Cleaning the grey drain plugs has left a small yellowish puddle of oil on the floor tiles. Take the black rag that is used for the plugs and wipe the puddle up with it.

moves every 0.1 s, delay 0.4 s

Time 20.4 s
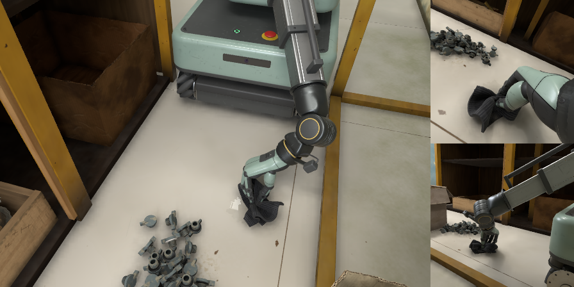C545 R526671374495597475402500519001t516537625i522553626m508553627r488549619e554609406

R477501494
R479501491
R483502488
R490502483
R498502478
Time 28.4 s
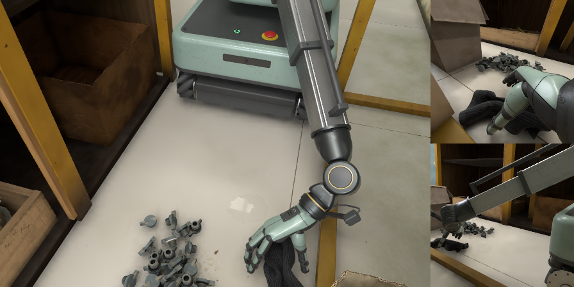C545 R534669327493587451400491498096t515488623i521606624m504606626r487607622e561617378

R501456514
R502449519
R503445522
R503447523
R503454522
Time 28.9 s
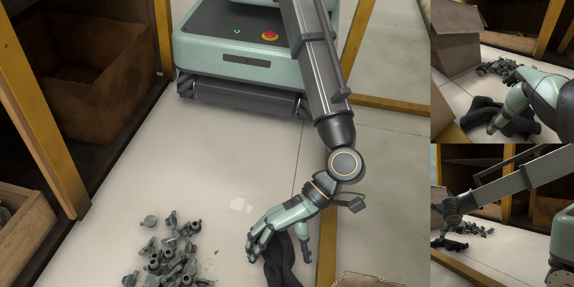C545 R535657331493587451400491498096t515488623i521606624m504606626r487607622e562607381

R503462519
R502471515
R502481510
R501490505
hold
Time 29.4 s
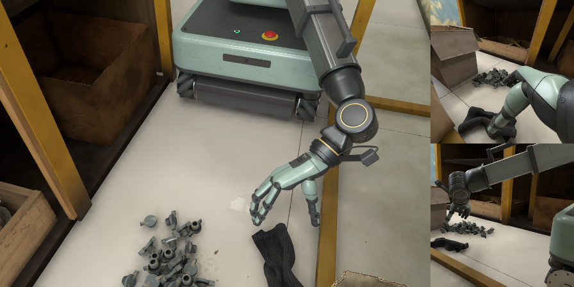C545 R536638339493587451400491498096t515488623i521606624m504606626r487607622e562591390

hold
hold
hold
hold
hold
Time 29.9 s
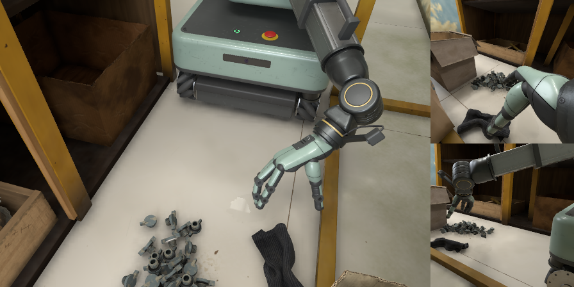C545 R537631342493587451400491498096t515488623i521606624m504606626r487607622e563584394

hold
hold
hold
hold
hold
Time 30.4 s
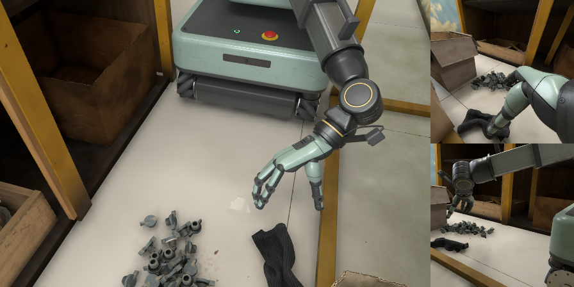C545 R537631342493587451400491498096t515488623i521606624m504606626r487607622e563584394

hold
hold
hold
hold
hold
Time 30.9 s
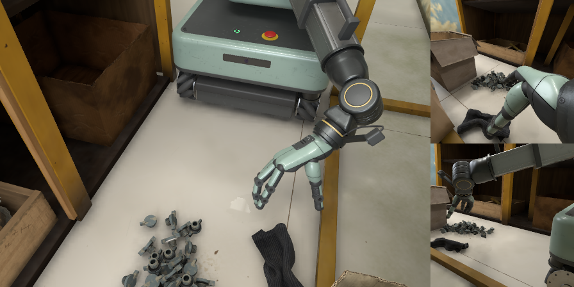C545 R537631342493587451400491498096t515488623i521606624m504606626r487607622e563584394

hold
hold
hold
hold
hold
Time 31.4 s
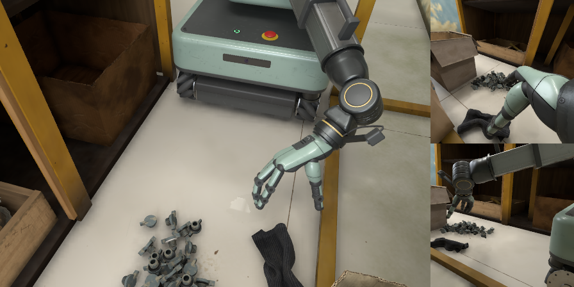C545 R537631342493587451400491498096t515488623i521606624m504606626r487607622e563584394

done
